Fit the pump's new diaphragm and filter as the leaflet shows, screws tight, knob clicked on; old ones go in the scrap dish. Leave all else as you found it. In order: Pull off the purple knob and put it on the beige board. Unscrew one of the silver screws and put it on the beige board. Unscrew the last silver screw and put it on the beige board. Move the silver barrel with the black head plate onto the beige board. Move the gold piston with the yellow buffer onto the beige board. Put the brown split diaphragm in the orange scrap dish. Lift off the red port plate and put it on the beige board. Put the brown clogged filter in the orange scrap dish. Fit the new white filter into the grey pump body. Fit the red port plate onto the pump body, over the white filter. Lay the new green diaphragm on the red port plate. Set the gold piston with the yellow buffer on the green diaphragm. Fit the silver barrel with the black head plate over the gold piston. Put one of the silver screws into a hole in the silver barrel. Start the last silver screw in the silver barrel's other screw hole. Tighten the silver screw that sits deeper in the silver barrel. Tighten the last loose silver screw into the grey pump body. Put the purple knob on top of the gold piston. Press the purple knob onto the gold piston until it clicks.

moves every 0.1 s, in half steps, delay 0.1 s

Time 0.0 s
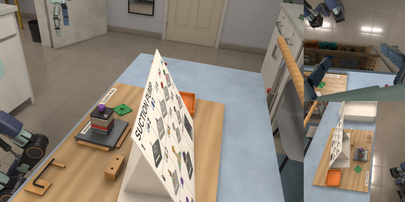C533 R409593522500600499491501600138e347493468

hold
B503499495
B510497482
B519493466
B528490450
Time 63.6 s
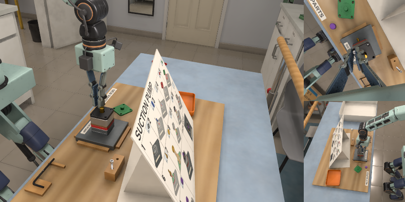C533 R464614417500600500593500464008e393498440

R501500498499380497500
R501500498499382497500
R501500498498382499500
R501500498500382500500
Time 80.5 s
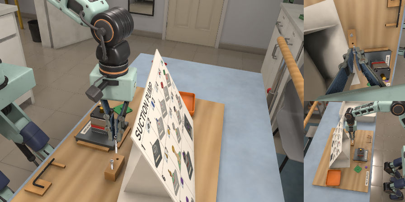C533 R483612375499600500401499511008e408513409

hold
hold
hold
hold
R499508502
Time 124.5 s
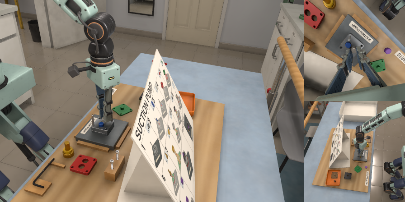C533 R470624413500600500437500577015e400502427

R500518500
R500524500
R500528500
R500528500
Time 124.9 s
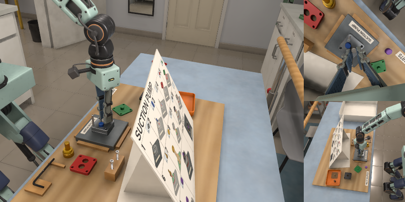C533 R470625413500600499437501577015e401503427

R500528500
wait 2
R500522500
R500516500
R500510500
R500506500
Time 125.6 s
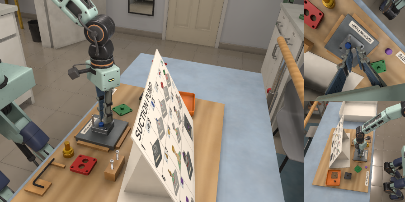C533 R470626413500600500437500577015e401503427

R500504500
hold
hold
R500504500500500500511
hold
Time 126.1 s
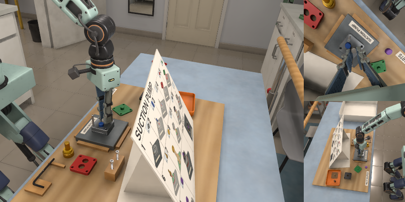C533 R470626413500600500437500577015e401503427

hold
R500502500
R500490500
R500464500
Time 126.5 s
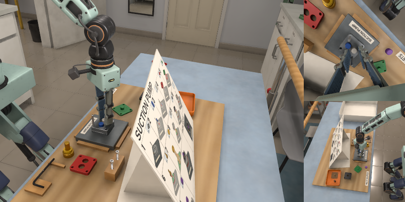C533 R470626413500600500437500577026e401503427

R499440494500504500500
R495430482502512501500
R493442468502524501500
R489472456500532500500
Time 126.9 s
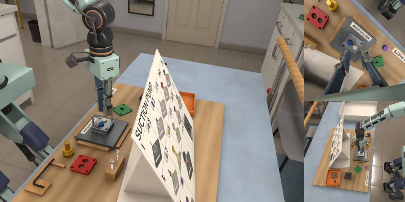C533 R469613411500600500442500581026e394499429

R488494448500536500500
R486502444500538500500
R487502445500540500500
R487500445500540500500
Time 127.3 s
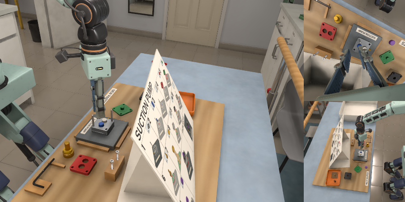C533 R466611401500600500463500593026e394499427

R487502445500538500500
R486508446500538500500
R486516446499538502500
R486526446499538502500
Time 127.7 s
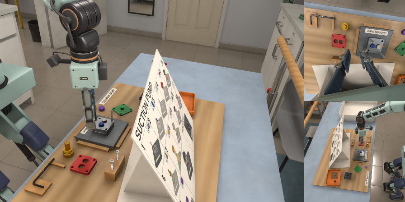C533 R463612389500600500492500600026e394500424

R487538445500536500500
R488548448500536500500
R491552460500528500500
R493552478498516499500
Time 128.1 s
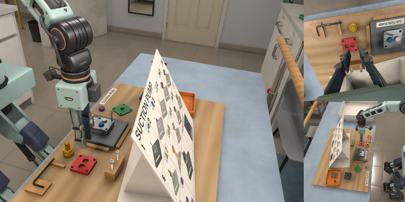C533 R461619377500600501520499598026e399504419

R497540493
R500520500
R500504500500500500500
hold
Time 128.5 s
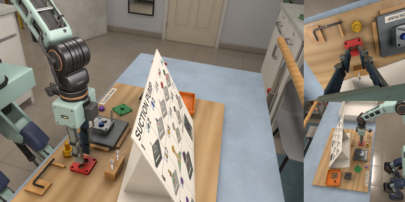C533 R460628374500600500527500596026e402506416

R500500500
R500502500500500500540
R500508500500498500540
R500514500500498500540
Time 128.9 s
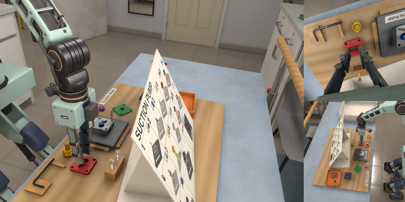C533 R460628374500600500527500596028e402506416

R500516500500500500534
R500516500
R500516500
R499518502500498500500
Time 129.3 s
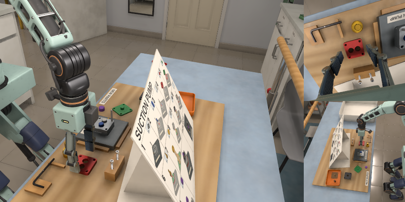C533 R460631374500600500527500596072e404507415

R499522502
R500520500
R500512500
R500502500
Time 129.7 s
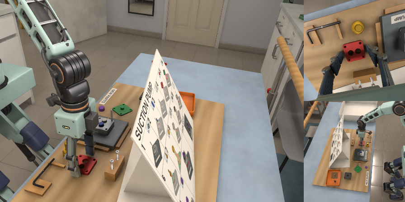C533 R460635374500600500526500597072e405509414

hold
hold
R500500500500500500475
hold
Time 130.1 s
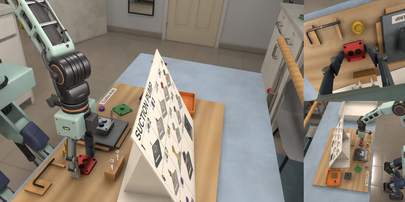C533 R460636374500600500526500597072e405509414

hold
hold
hold
hold
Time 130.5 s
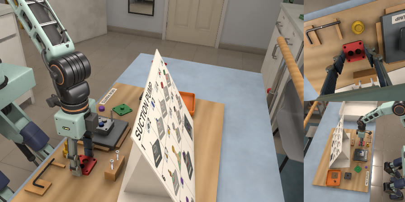C533 R460636374500600500526500597058e405509414

R500490500
R500468500
R503444507
R507428525
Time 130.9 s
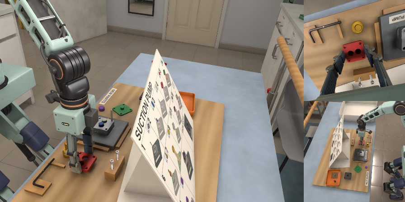C533 R460631374500600500526500597057e404508415

R511422544
R514426561
R516440575
R520456587502502501500
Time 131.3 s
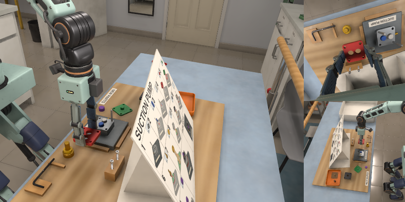C533 R462615385500600500526500597057e397502423

R521472590
R521488590
R519500579
R512512552
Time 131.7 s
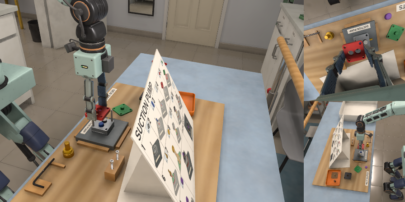C533 R467610405500600500527500596057e394499430

R505516528
R502510511
hold
R501500498500502500500
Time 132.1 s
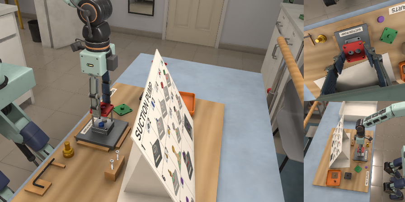C533 R468612410500600500527500596057e395499432

hold
hold
R499506502500498500500
R499514502
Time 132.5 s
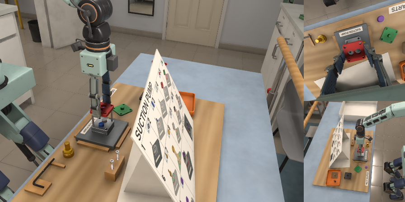C533 R468612410500600500528500596057e395499432

R500520500500498500500
R500522500
R500528500
R500532500
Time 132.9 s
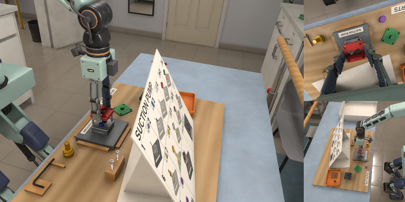C533 R468617410500600500526500596057e396500432

R500530500
R500530500
R500526500
R500520500
